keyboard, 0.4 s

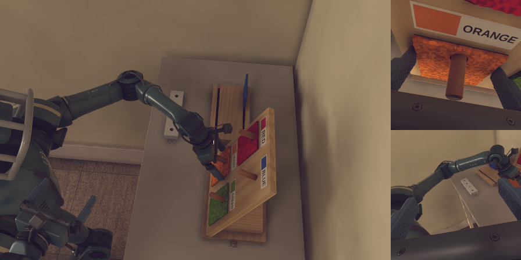R -272 933 542, 34 14 93, 94 5 -35, 110. L 111 1231 834, 48 88 -4, -8 0 -100, 103. Base. Camera 1342, 2 79 62, 100 -2 0

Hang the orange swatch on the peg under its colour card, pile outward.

L> a1 r1 s1 z7
